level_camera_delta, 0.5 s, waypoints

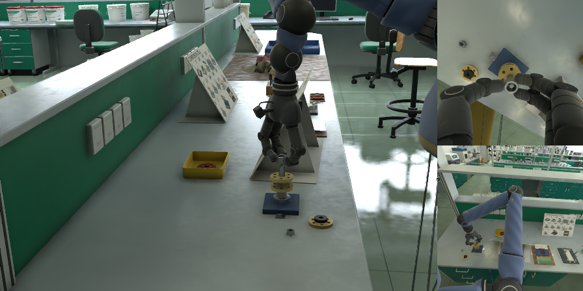R 146 466 1331, -2 100 5, -45 -6 89, 15, tips 0 -21 158, 15 17 160, -15 18 160. Camera 590, -1 30 95, 100 3 0

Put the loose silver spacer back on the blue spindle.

R500515501500500500485t500503499i500495497m500496498
